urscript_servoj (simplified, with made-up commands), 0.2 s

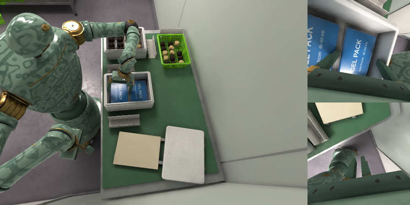R joints 131 59 -96 119 -110 120 3, 439 -257 154, 0 2 -100, 29 -96 -2, 14. L joints 94 46 -73 121 132 -99 47, 430 109 64, -11 -37 -92, -83 -48 29, 109. Torso joints 204. Base. Camera 720 -266 921, -8 41 -91, 92 38 9
right: servoj([2.2943, 1.0326, -1.6779, 2.0801, -1.9222, 2.0957, 0.0475])
right: rq_move(223)
left: servoj([1.6475, 0.8065, -1.2743, 2.1072, 2.2985, -1.7358, 0.8134])
left: rq_move(1)
set_torso([0.204])
set_base([0.000, 0.000, 0.0000])

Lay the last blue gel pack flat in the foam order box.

right: servoj([2.2136, 0.8573, -1.6459, 2.0054, -1.9129, 2.0215, 0.1282])
left: servoj([1.7228, 0.8048, -1.2665, 2.0945, 2.3882, -1.7704, 0.8388])
left: rq_move(0)
set_base([0.000, 0.000, -0.0003])
